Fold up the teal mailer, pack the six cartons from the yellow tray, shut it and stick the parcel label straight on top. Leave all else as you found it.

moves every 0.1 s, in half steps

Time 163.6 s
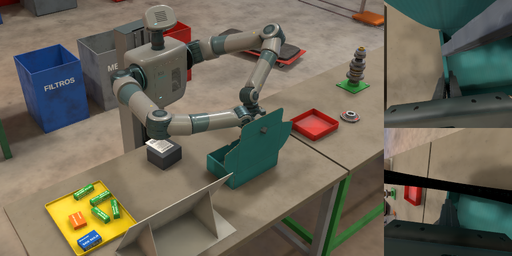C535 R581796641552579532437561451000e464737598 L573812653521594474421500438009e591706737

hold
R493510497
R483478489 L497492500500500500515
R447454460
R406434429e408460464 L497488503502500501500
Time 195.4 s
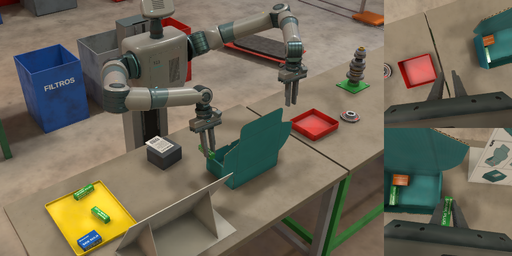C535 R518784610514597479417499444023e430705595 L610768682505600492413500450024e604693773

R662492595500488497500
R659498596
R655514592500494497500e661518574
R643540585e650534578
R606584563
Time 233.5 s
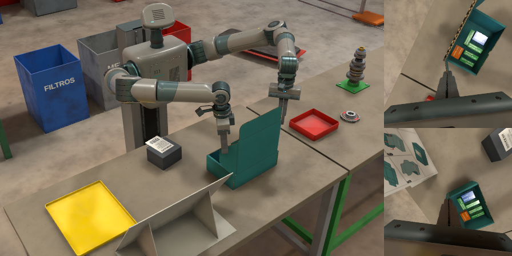C535 R528766592509600499507501600002e437699603 L591766641499600491401501517002e594699733

R514500555500624497500e526450534 L440500501497376500500e470454489
R517502552497618495500 L443502495493382499500e469456485
R517504549493608489500 L445504494488394496500e470456486
R506512546487582481500 L452512502479418491500e478458508
R493518543477556474500 L456518516469446485500
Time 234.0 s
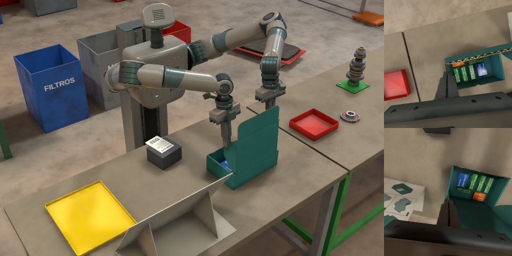C535 R531767602510599487577501563002e440687611 L580767641510599488420501440002e588688732

R479526542468530469500 L462526528462472477500
R472532541464514468500 L465532536460488473500
R470536537458502469500 L469538539460498470500e514498543
R467540535460496473500 L473542540461504469500e526522529
R476530527469494480500 L479532529472506477500e524530515
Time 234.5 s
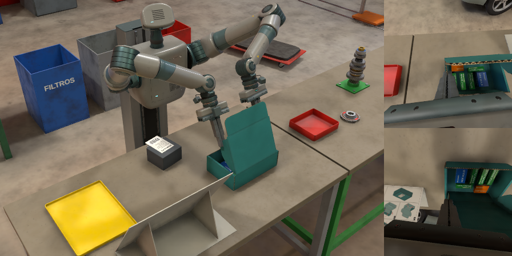C535 R527774610530586460584496555002e434676616 L573774647532587462427497432002e589684743

L489518517484504487500
L495506506
R497500503
hold
hold
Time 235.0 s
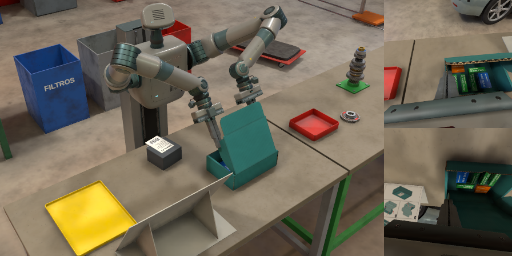C535 R525776612535582454582496557002e434675617 L572776649536582456425497434002e591686744

L497500503500500500526
R499498502
hold
hold
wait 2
L496494505503500503500
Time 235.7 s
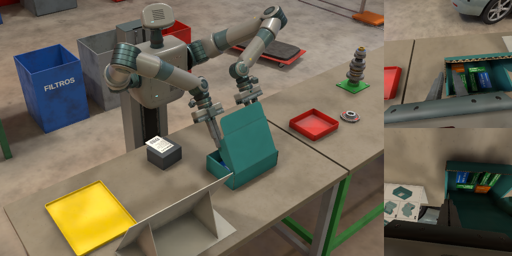C535 R525776612535582455582496556002e434675617 L571776649536582456425497434028e591686744

L486484517509502505500
L477474528515502510500
L475468537520502514500
L492470545521502515500
L531478561517500514500
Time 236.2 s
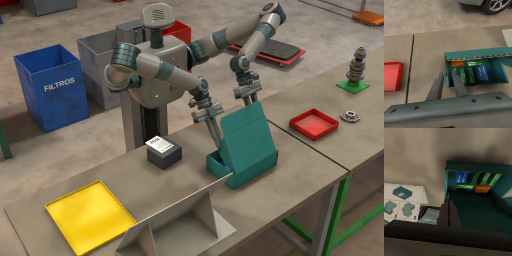C535 R525776612535582455582496557002e434675617 L568772655530588464425498434028e590683748

L560486569505512507512e538530605
L562490553478540495500e557566652
L544484525454570483500e565600681
L520470498438590475500e558628683
L505458484435592473500e540630664
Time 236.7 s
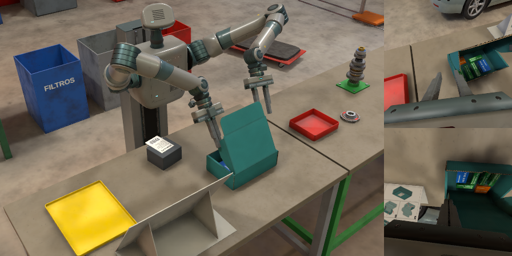C535 R525776612535582455582496556002e434675617 L578769663518580442408494462040e600697778

L495456478440582475500e523610627
L488458477448572478500
L486462479454562483500
L488468483462552487500
L493472487468542489500e504542527
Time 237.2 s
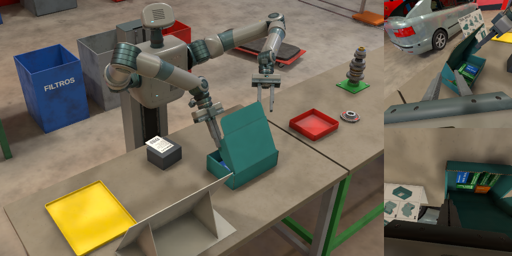C535 R525776613534582455582497557002e434675617 L577761659489552415401504515040e603715798

L493474489472536490500e507548513
L492478491475534490500e511562509
L491478492475532490500e512570502
L491480492475534490500
L488478493473536489500
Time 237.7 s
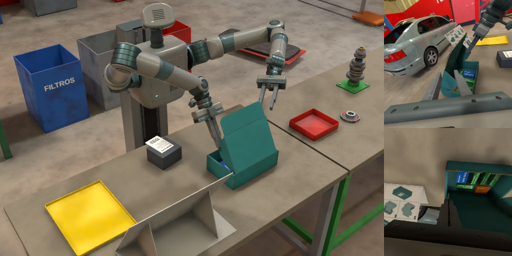C535 R525776613534582455582497557002e434675617 L576757657470537412409516537040e605727800

L489476494472538490500
L487474494470538489500
L487474494470540489500
L487472494469544488500
L485462490459556484500
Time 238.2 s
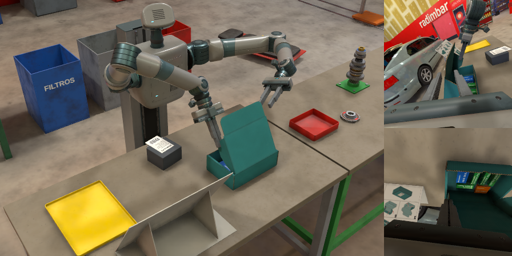C535 R525776613534582455582497557002e434675617 L574752655449524418424532557040e607740796

L479458485454562483500e515568402
L466470472463546488500e511572401
L453488462e505560417
L449500458493508499500e501550439
L455502464e499536453
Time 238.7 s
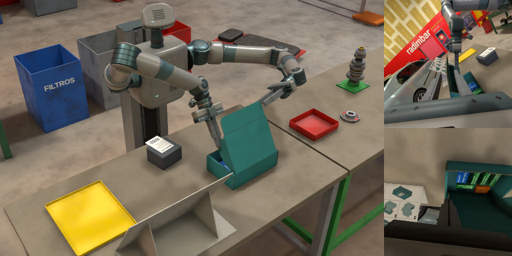C535 R525776613535582455582497557002e434675617 L568748649428513432445550567040e609753779

L470500476e499524473
L486500489500498500460e499516486
Le499506494
hold
hold
